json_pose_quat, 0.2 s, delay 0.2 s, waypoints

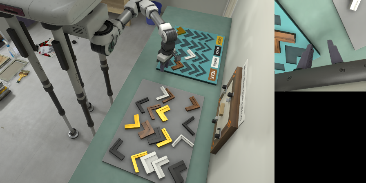R 570 99 70, -1 0 -100, -33 -94 0, 35. Base. Camera 721 -730 896, -22 58 -79, 93 36 0
{"arm": {"position": [0.570, 0.099, 0.070], "rotation": [0.000, -0.985, 0.170, 0.003], "gripper": 0.035}, "base": [0.000, 0.000, 0.000]}

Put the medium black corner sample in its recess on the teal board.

{"arm": {"position": [0.563, -0.008, 0.070], "rotation": [-0.001, -0.952, 0.308, 0.003]}, "base": [-0.001, 0.000, 0.000]}
